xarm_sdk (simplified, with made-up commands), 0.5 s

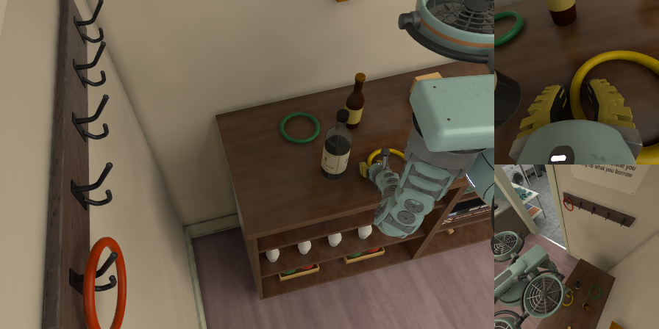R 212 -342 18, 6 -81 -58, -100 -8 0, 34. Camera 617 496 1262, 3 -58 -81, -100 4 -7
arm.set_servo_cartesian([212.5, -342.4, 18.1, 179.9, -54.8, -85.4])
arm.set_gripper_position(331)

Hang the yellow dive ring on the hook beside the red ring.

arm.set_servo_cartesian([213.2, -341.1, 16.6, 180.9, -54.5, -86.2])
arm.set_gripper_position(63)
